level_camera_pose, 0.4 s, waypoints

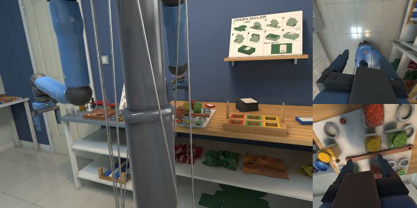R 143 365 1466, 0 100 0, 89 0 -46, 74. L -563 339 1014, 0 100 0, 61 0 79, 94. Base. Camera 1284, -2 26 97, 100 7 0
R536591616500600500589500454074 L359585504500600500561500579094 B500500500

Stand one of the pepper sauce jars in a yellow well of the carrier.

R543591614500600501584500446063
